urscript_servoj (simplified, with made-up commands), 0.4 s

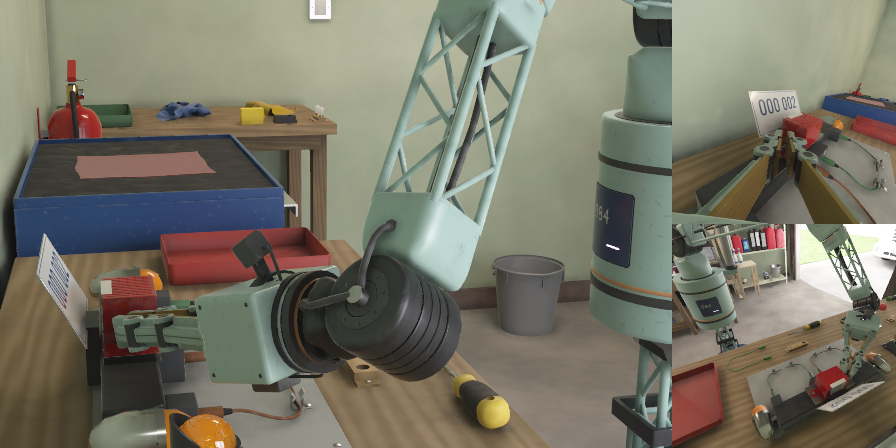R joints -46 76 68 -76 83 -36, 897 422 87, 60 -76 -25, -79 -62 1, 8. Torso joints 265. Camera 910 1420 434, -21 -95 -23, -98 22 0
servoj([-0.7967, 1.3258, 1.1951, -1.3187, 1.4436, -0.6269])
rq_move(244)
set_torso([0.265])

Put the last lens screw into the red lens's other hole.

servoj([-0.7963, 1.3207, 1.2046, -1.3178, 1.4393, -0.6222])
rq_move(246)
